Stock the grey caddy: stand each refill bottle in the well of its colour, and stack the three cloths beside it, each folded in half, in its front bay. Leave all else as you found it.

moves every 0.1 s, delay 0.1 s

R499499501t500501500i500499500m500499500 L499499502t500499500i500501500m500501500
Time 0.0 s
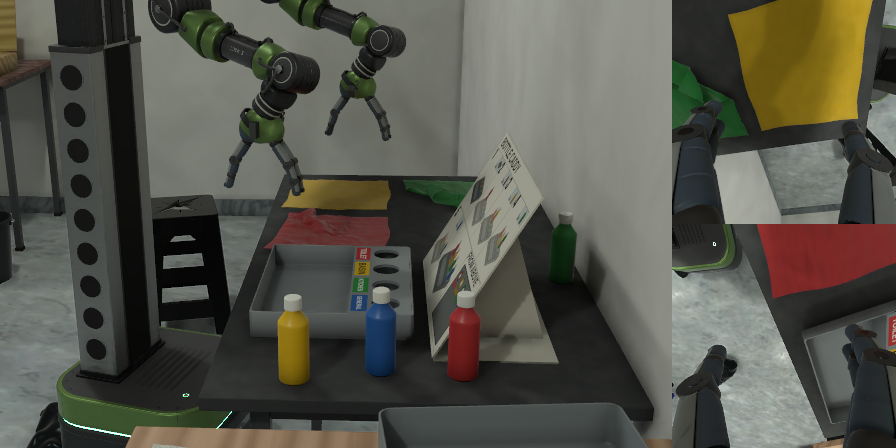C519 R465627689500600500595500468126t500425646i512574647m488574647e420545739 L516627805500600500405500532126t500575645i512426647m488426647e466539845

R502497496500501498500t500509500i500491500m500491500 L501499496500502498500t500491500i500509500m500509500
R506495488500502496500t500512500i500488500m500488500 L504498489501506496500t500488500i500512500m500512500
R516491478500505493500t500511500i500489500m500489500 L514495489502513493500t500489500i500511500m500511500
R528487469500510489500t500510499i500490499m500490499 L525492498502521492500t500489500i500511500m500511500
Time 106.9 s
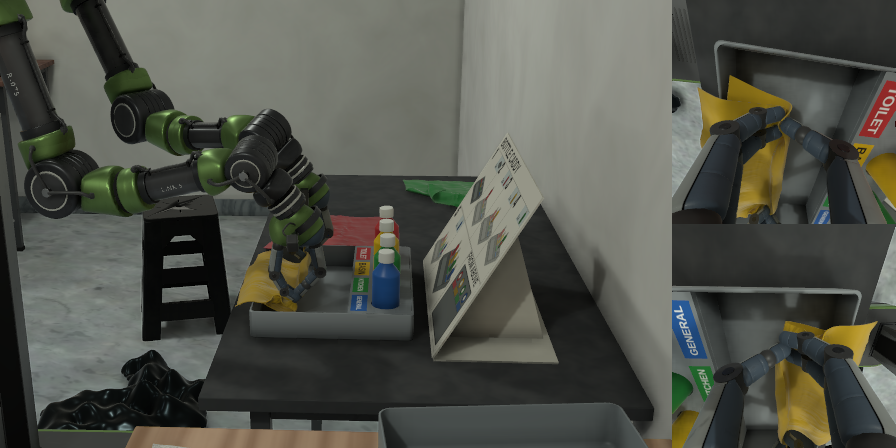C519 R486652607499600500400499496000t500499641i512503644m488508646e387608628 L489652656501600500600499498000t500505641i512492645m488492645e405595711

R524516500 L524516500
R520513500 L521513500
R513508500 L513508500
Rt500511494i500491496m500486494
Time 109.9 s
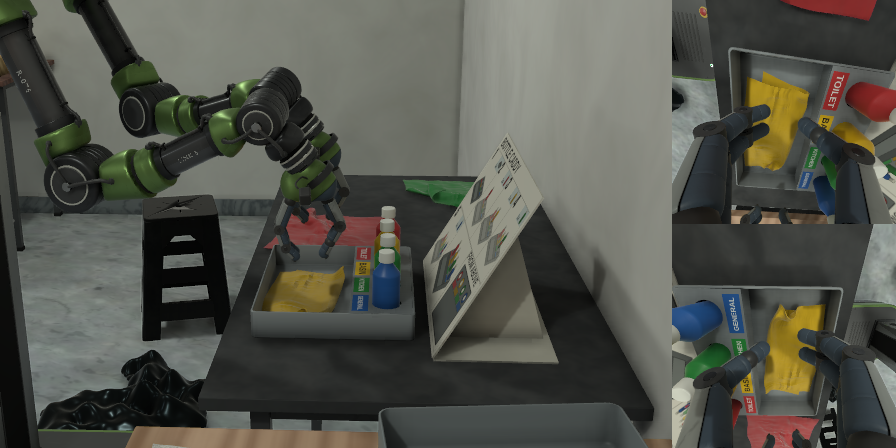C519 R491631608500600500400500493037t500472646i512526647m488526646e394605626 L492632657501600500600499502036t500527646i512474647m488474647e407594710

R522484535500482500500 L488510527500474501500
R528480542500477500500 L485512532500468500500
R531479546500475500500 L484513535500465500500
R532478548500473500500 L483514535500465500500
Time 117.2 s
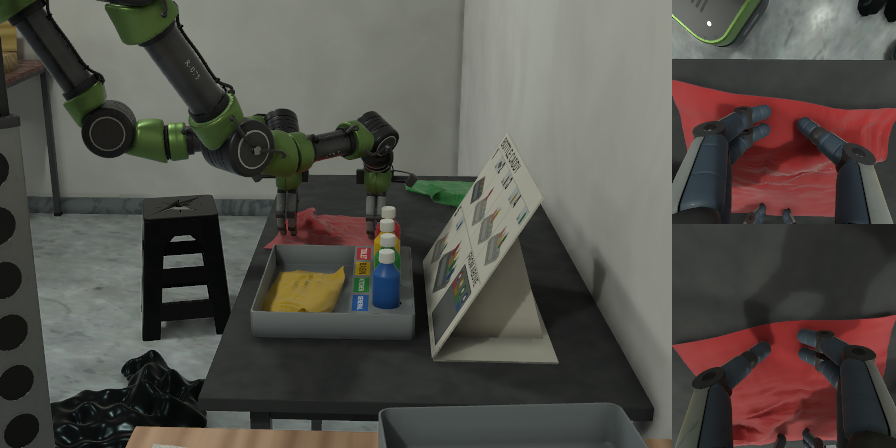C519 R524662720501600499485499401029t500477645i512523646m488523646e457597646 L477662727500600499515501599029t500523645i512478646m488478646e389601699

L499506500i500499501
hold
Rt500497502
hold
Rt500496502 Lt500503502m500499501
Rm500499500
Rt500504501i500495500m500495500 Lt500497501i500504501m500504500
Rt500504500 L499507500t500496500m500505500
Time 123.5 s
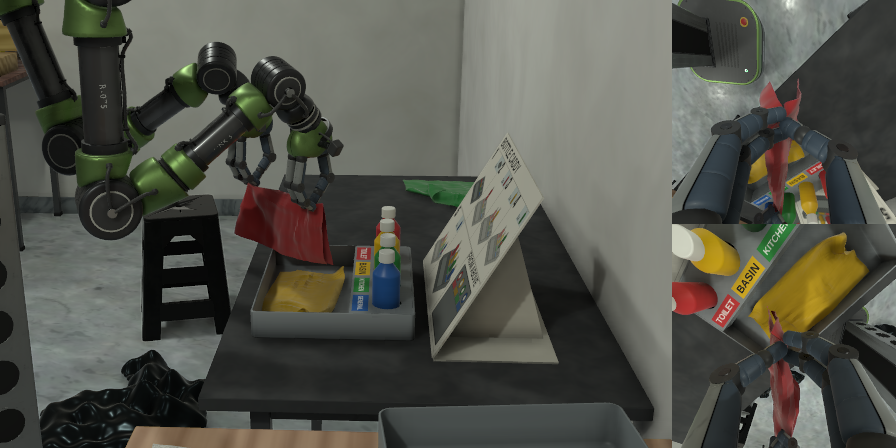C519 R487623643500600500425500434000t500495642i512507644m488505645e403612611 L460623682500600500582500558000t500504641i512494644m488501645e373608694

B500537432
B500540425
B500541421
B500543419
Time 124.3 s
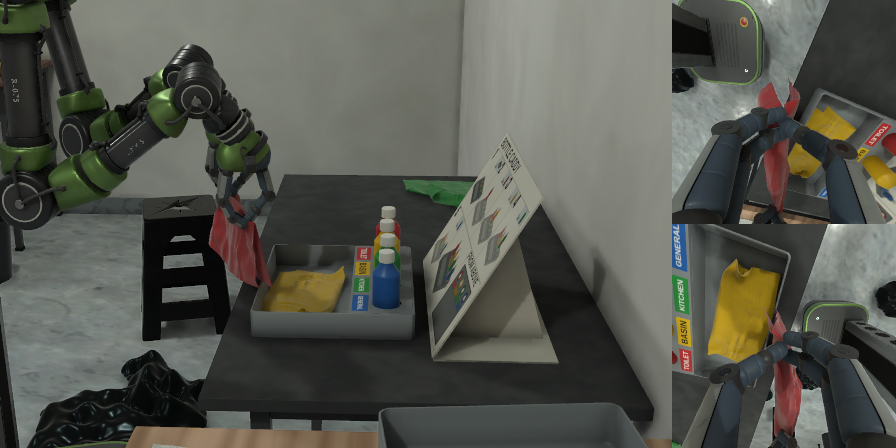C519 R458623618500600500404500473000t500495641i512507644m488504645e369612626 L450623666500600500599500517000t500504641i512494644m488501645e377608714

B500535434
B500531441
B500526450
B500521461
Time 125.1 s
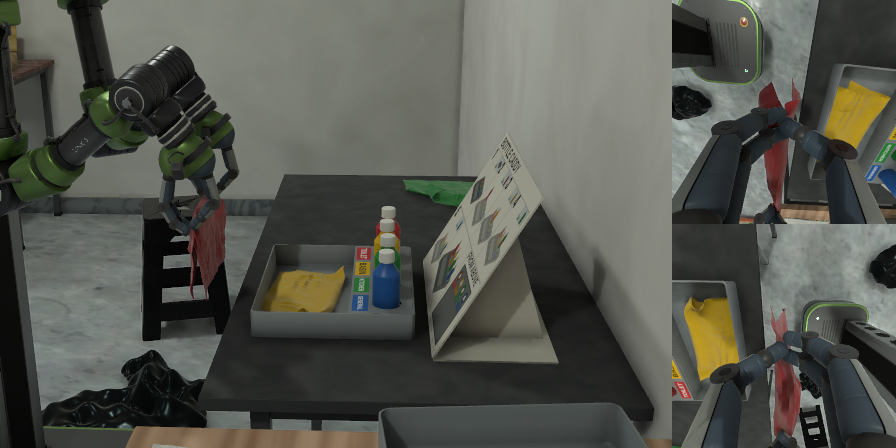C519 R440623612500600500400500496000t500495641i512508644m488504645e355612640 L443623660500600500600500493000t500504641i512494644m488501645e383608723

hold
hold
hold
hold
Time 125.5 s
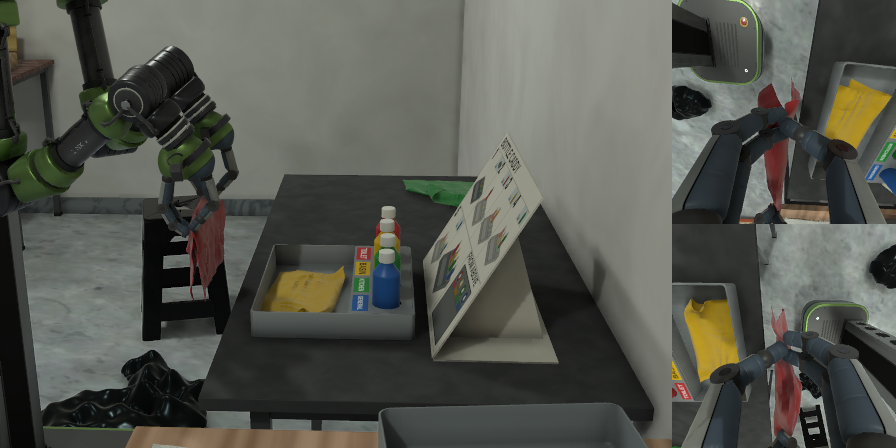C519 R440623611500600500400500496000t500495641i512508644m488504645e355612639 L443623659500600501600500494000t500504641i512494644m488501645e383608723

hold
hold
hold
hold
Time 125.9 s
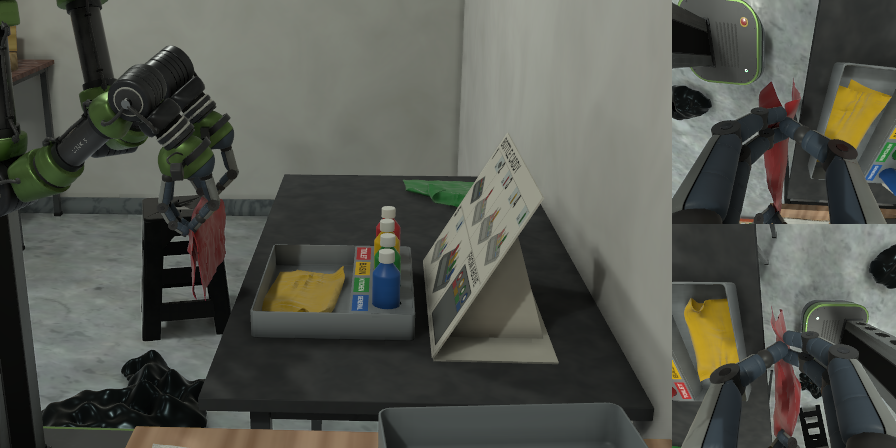C519 R440623611500600500400500496000t500495641i512508644m488504645e355612639 L443623659500600500600500494000t500504641i512494644m488501645e383608723

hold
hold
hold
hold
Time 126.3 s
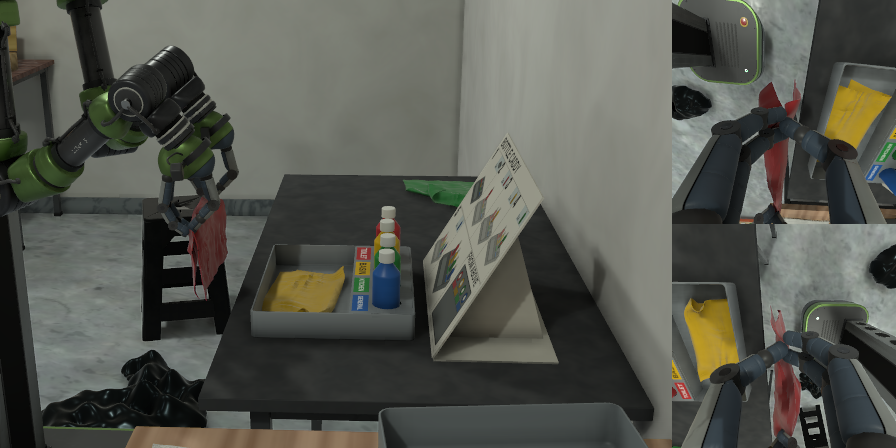C519 R440623611500600500400500496000t500495641i512508644m488504645e355612639 L443623659500600500600500494000t500504641i512494644m488501645e383608723

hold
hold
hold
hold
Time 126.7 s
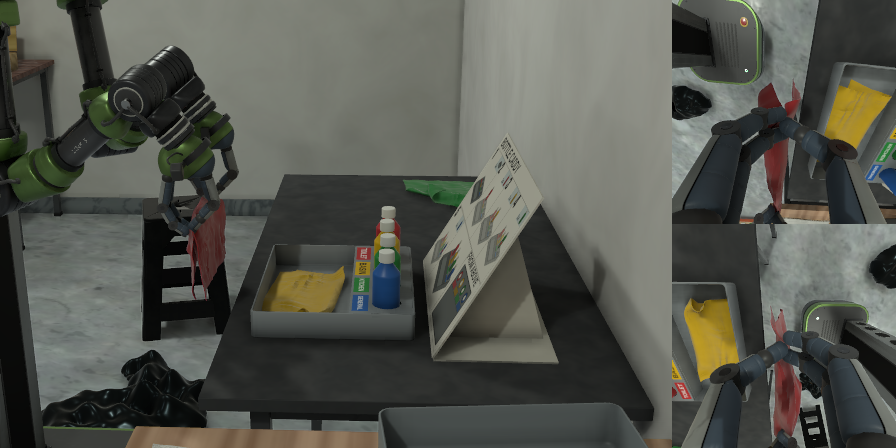C519 R440623611500600500400500496000t500495641i512508644m488504645e355612639 L443623659500600500600500494000t500504641i512494644m488501645e383608723

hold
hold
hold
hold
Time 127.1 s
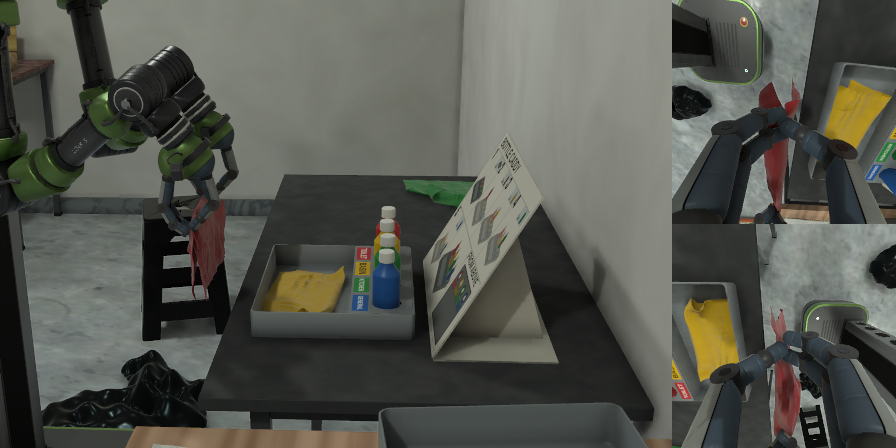C519 R440623611500600500400500496000t500495641i512508644m488504645e355612639 L443623659500600500600500494000t500504641i512494644m488501645e383608723

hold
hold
R503507501 L502507501
R507516501 L506516501
R513529501500499500500 L511529501500499500500
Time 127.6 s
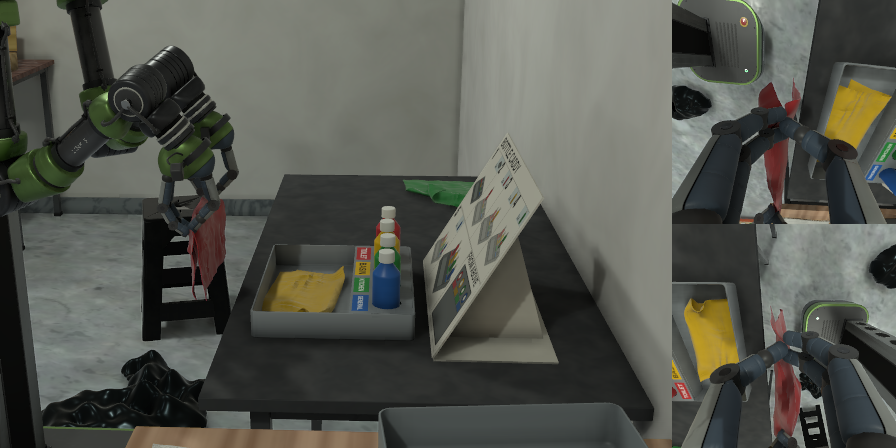C519 R441625611500600500400500496000t500495641i512508644m488504645e354612639 L444625659500600501600500494000t500504641i512494644m488501645e383608724

R517537501 L516538501
R524541500499498500500 L522541501499498500500
R529538500 L527539501
R536527500 L534528500
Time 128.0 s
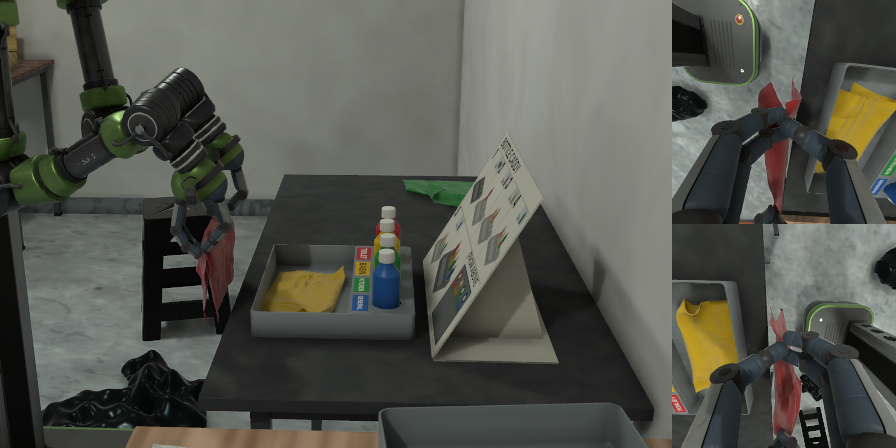C519 R447636611499600500400499495000t500495641i512508644m488504645e356612639 L450636659499600500600501495000t500504641i512494644m488501645e384608725

R541516500 L540517500
R544507500 L544507500
R545503499 L545503500
R544503499 L545503500
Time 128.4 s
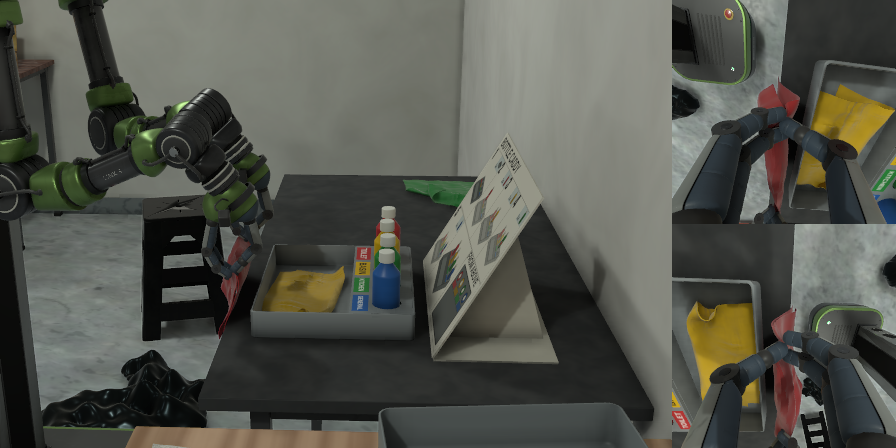C519 R461642610499600500400499494000t500495641i512508644m488504645e367612635 L463642658499600500600501496000t500504641i512494644m488501645e391605721

R543504499 L544504500
R539507499 L540507500
R535509500 L535510501
R530513500 L530513500
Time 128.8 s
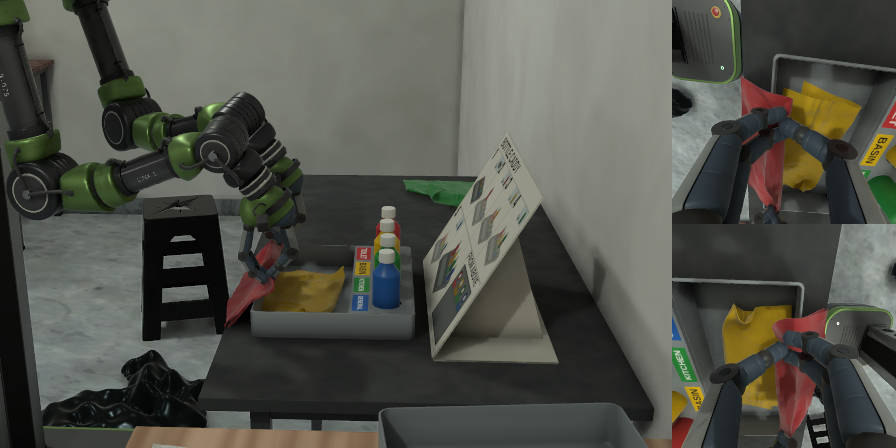C519 R475644609499600500400499494000t500495641i512508644m488504645e379610632 L478644657499600500600501496000t500504641i512494644m488501645e399601717

R528515500 L527515501
R526516500 L526516500
R526516500 L526517501
R526517500 L526517501
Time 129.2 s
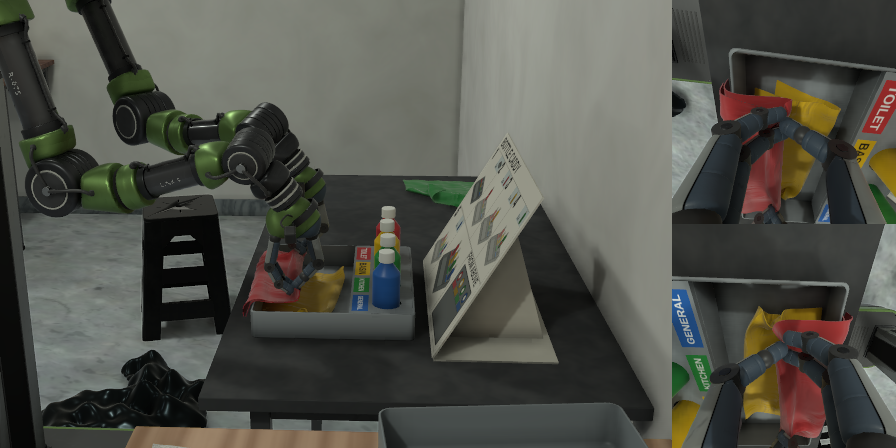C519 R485650609499600500400499494000t500495641i512508644m488504645e386608630 L487650657499600500600501496000t500504641i512494644m488501645e405597714

R526517500 L526517501
R524515500 L524515500
R520513500 L520513501
R513508500 L513508501
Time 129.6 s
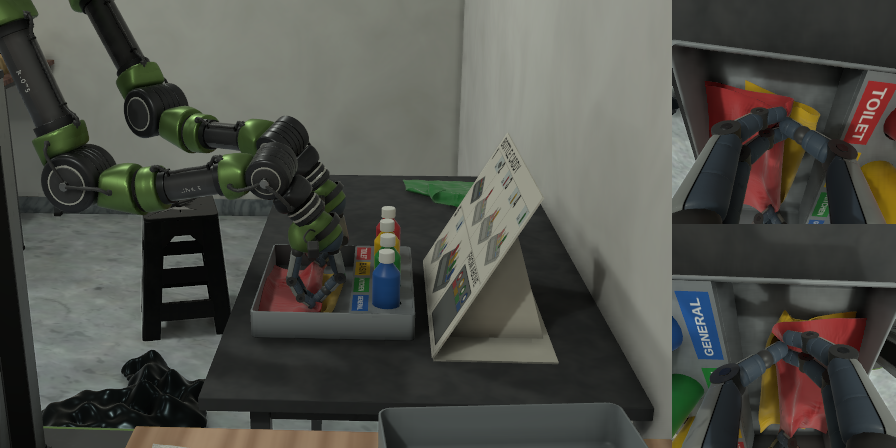C519 R494656608499600500400499494000t500495641i512508644m488504645e393606629 L497656656499600500600501496000t500504641i512494644m488501645e412592711

R506503501500500499500m500487494 L506504501i500509496
R500500501t500505498i500496498m500494497 L500501501t500496498i500503498m500504497
R496499501t500491502i500507501m500508500 L496499501t500509502i500492501m500488501
Rt500482504i500514502m500517501 Lt500519504i500484502m500480502
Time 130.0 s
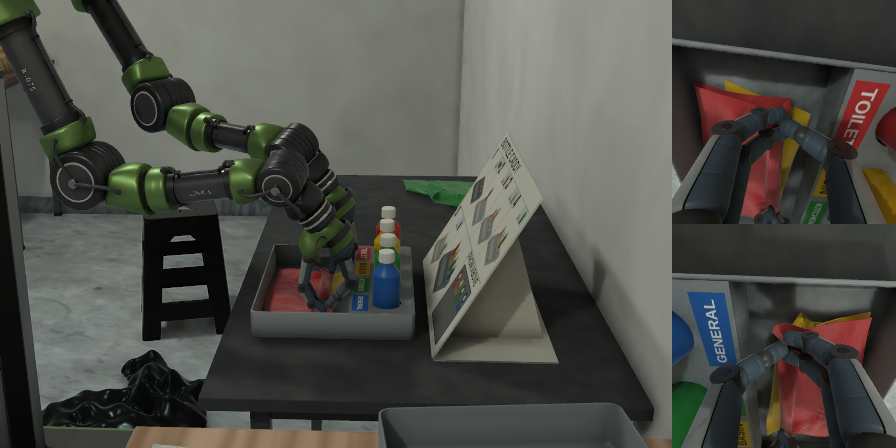C519 R496657608500600500400500494000t500495642i512508644m488505645e394605629 L499657656500600500600500496000t500504641i512494644m488500645e413591711

Rt500480504i500516502m500518501 Lt500519504i500484503m500479502
Rt500487502i500514502
Ri500510502m500506501
Ri500507501 Li500498500
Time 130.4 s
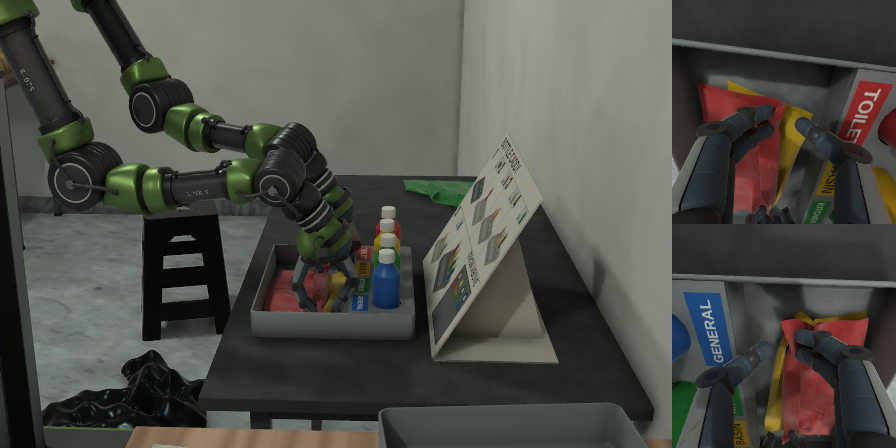C519 R495657608500600500400500494028t500477645i512523646m488522646e394605629 L498657656500600500600500496027t500523645i512478647m488479646e413591711

L499498501
R499492501i500502500 L499492501
R499485501i500499500 L499485501m500499500
R499478501i500498500 L499478501
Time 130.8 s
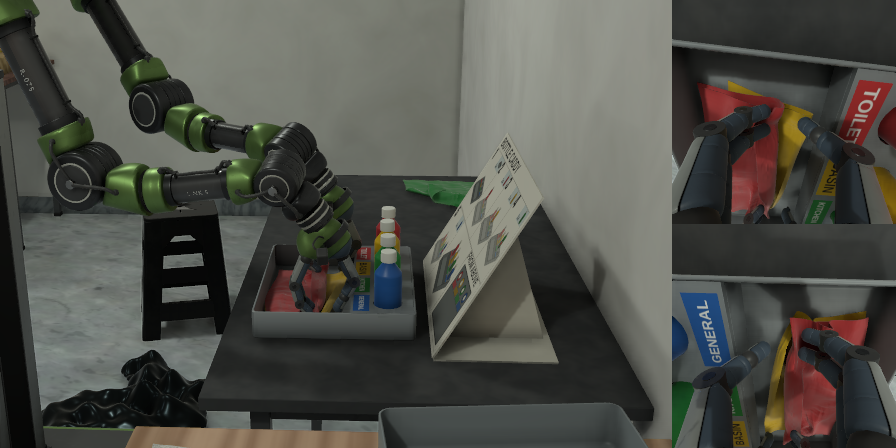C519 R495656608500600500400500494032t500476645i512528647m488523647e394605629 L498656656500600500600500496030t500524646i512477647m488478646e413592711

R498474501i500496500 L498473501
R496469501 L496470501
R493465501i500497500 L492466501
R488459501 L488459501
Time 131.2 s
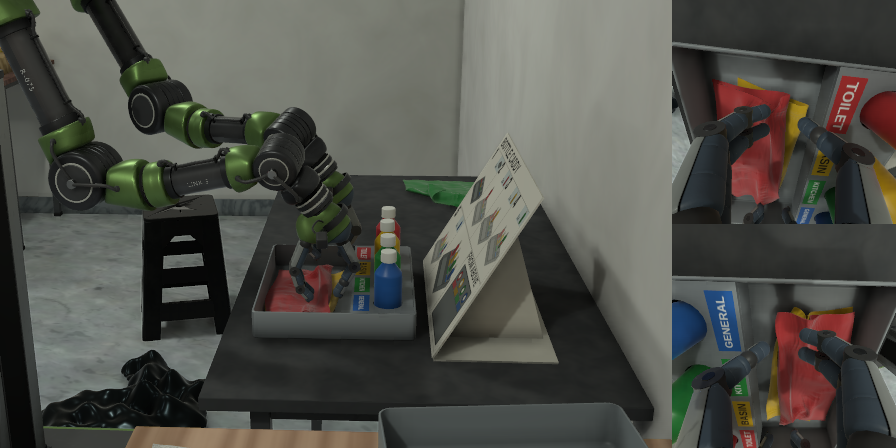C519 R495648608500600500400500494031t500475645i512524647m488523647e394605629 L497648656500600500600500496030t500524646i512477647m488477646e412593711

R485455501 L485454502
R485458501 L486458502
R488466501 L488467501
R493480501 L493480501
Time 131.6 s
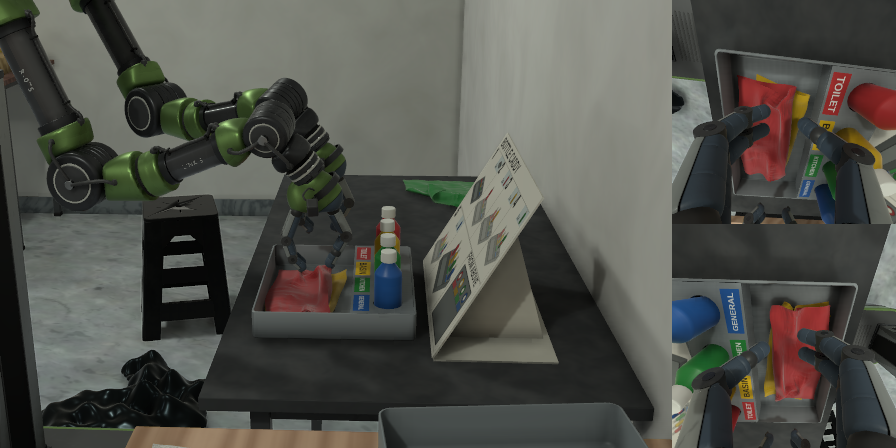C519 R490633609500600500400500494030t500475645i512523647m488523647e393606628 L493633657500600500600500496030t500524646i512477647m488477646e410594712

R497490501 L496490501
hold
hold
hold
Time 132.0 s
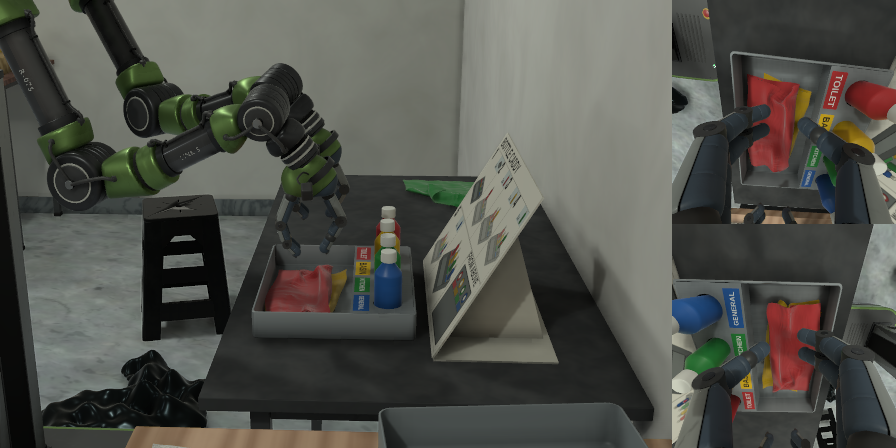C519 R490630609500600500400500494030t500475645i512523647m488523647e394605628 L492630657500600500600500496030t500524646i512477647m488477646e410594712

R499491502t500496500i500504500m500504500 L498501503500495500500t500504500i500496500m500496500
R499483501t500493500i500507500m500507500 L496504505500490500500t500507500i500493500m500493500
R499471501t500494500 L494508508500482500500
R499464501 L492512510500475500500
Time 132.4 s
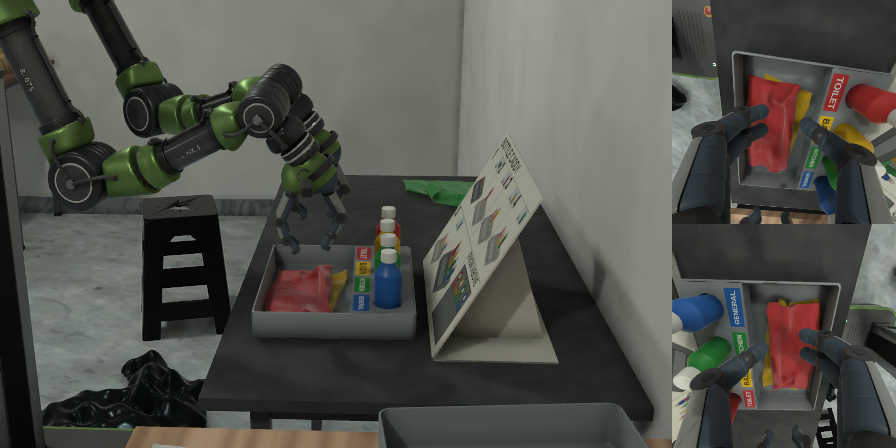C519 R490627609500600500400500494039t500471645i512527647m488527647e395605628 L492631658500600500600500502039t500529646i512473647m488473647e409594712

R499464501 L490515513500469500500
R499471501 L489516514500465499500
R499481501 L489515514500465499500
L490514513501467500500
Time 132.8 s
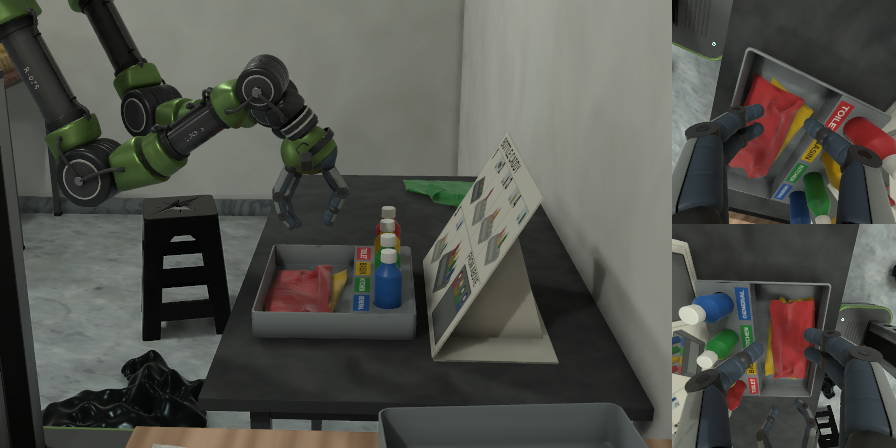C519 R490617609500600500400500494044t500469645i512530647m488530647e399603627 L489636662500600499593500537044t500531646i512470647m488470647e408595711

L492512510500473500500
L494509508500480500500
L496505505500488500500
hold
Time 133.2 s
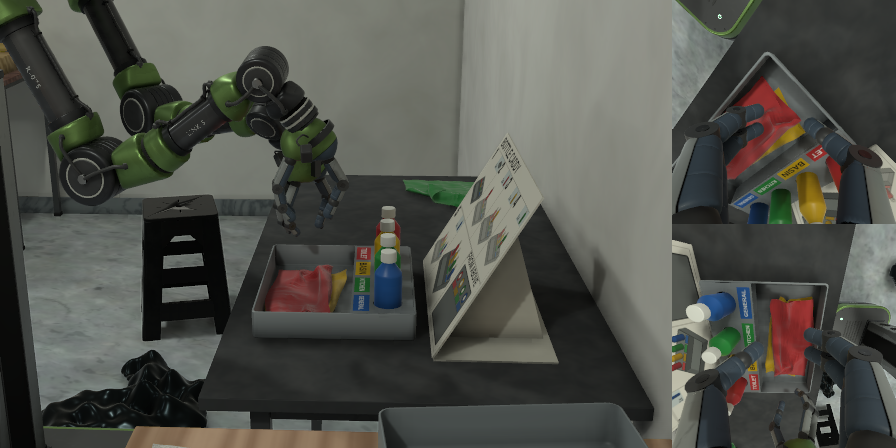C519 R490615609500600500400500494044t500469645i512530647m488530647e400603627 L486641665500600500577500564044t500531646i512470647m488470647e408594711

hold
hold
hold
B504499504
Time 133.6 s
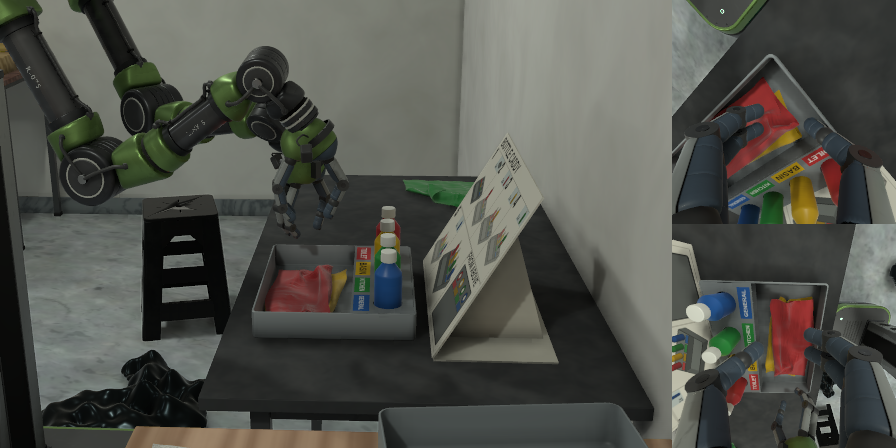C519 R490615609500600500400500494044t500469645i512530647m488530647e400603627 L486641665500600500576500565044t500531646i512470647m488470647e408594711

B510499512
B518499523
B526499532
B533498540
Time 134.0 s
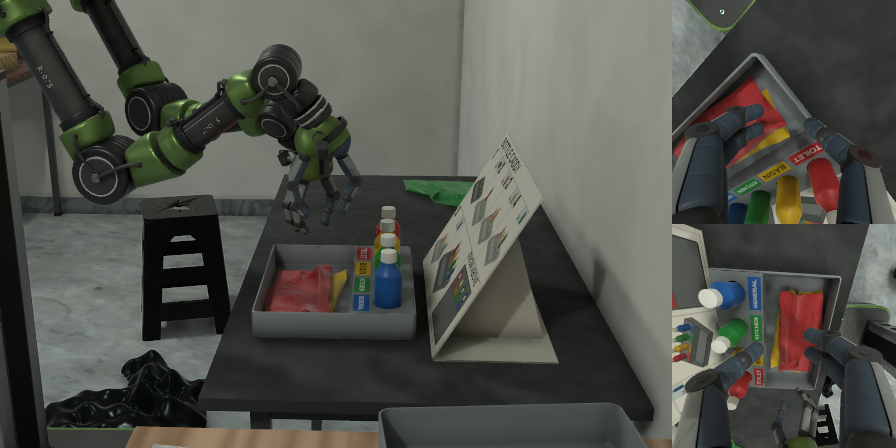C519 R500615616500600500401500488044t500469645i512530647m488530647e410603629 L494640672500600500572500569044t500531646i512470647m488470647e414594713

L501500502 B539498547
B544498554
B549498560
B553499564
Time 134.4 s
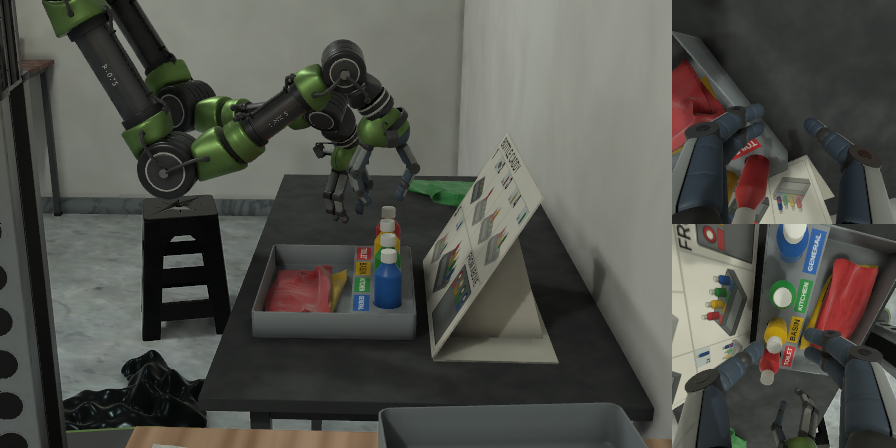C519 R533615644500600500404500471044t500469645i512530647m488530647e437603639 L516641698500600500559500581044t500531646i512470647m488470647e428594723

B556499568
B558499571
B559499573
B560499572
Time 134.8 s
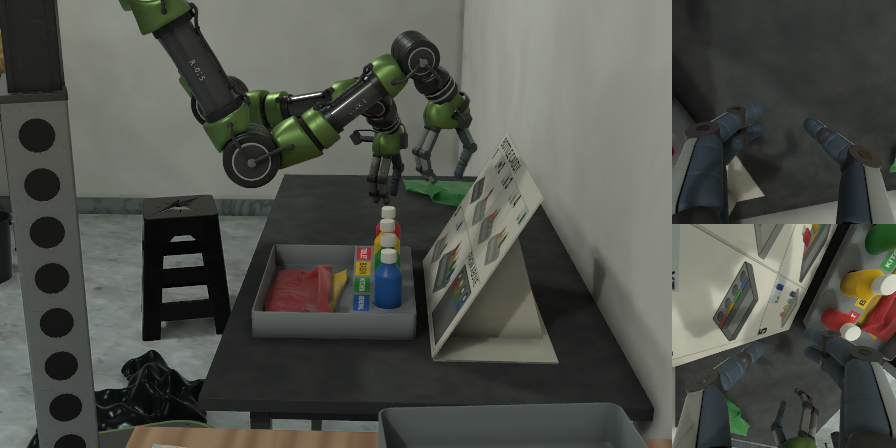C519 R563615683500600500412500452044t500469645i512530647m488530647e470603658 L536641733500600500541500591044t500531646i512470647m488470647e444594738

B558499571
B556499568
B552499564
B549498559
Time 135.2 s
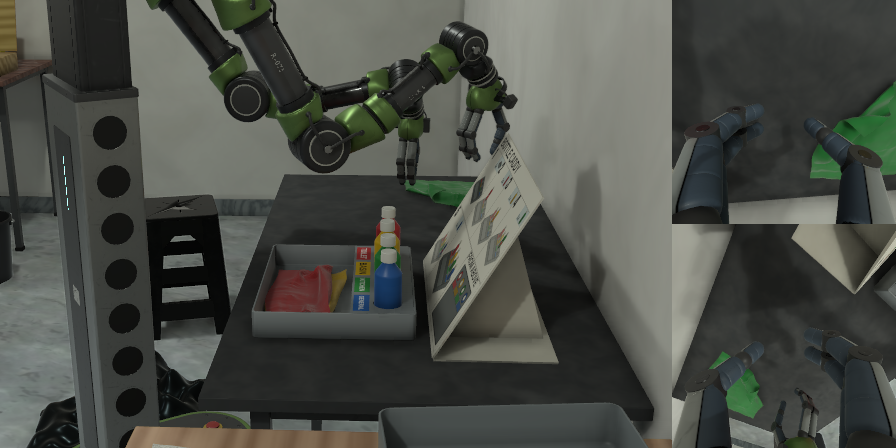C519 R584615725500600500423499436044t500469645i512530647m488530647e498603683 L548641768500600500522500597044t500531646i512470647m488470647e456594756

B543498554
B538498547
B532499539
B525499530
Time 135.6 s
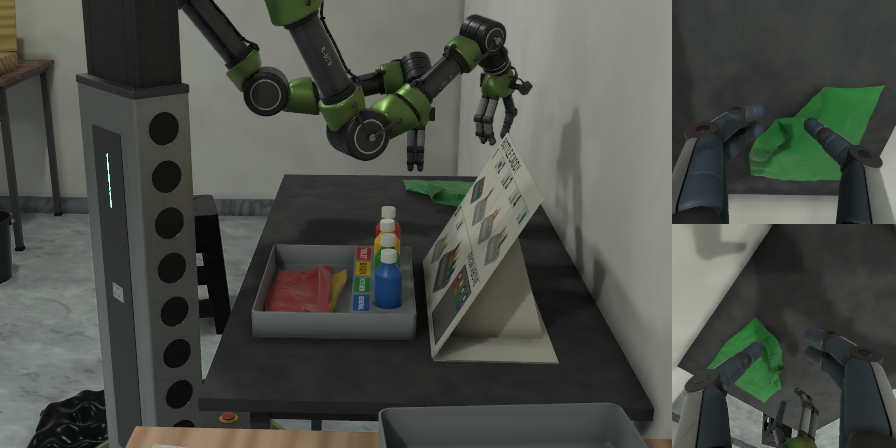C519 R593615752500600499431499427044t500469645i512530647m488530647e514603703 L552641791500600500511500599044t500531646i512470647m488470647e463594770

B517499521
B509499512
hold
hold
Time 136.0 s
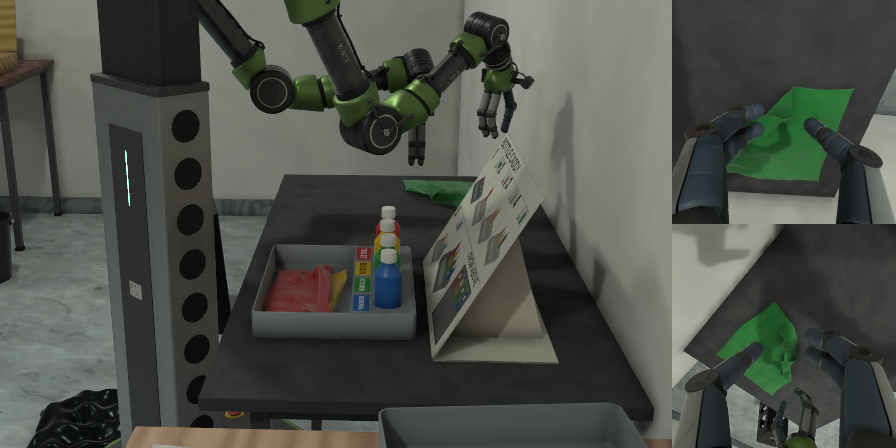C519 R595615762500600499434499425044t500469645i512530647m488530647e518603710 L552641799500600500506500600044t500531646i512470647m488470647e464594774

hold
hold
hold
hold
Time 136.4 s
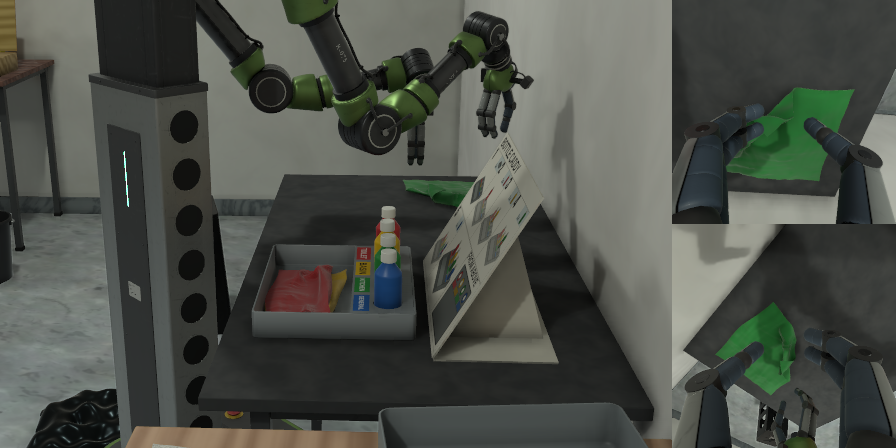C519 R594615761500600500434500425044t500469645i512530647m488530647e519603710 L552641798500600500507500600044t500531646i512470647m488470647e465594774

hold
hold
hold
hold
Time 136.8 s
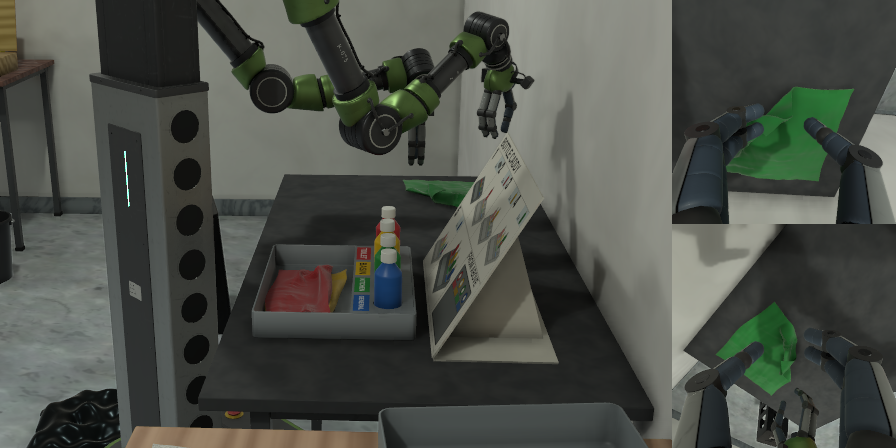C519 R594615761500600500434500425044t500469645i512530647m488530647e519603710 L552641798500600500507500600044t500531646i512470647m488470647e465594774

hold
R500505508500496500500
R500511517500491500500
R502521531500484500500
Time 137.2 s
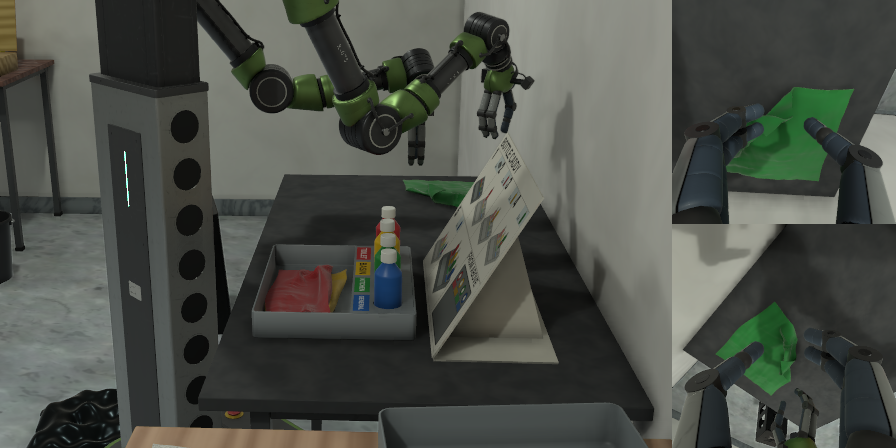C519 R595617763500600500437500422044t500469645i512530647m488530647e519602710 L552641798500600500507500600044t500531646i512470647m488470647e465594774

R503529542500478500500
R504536550500473500500
R504539554501471500500
R504539554501470500500
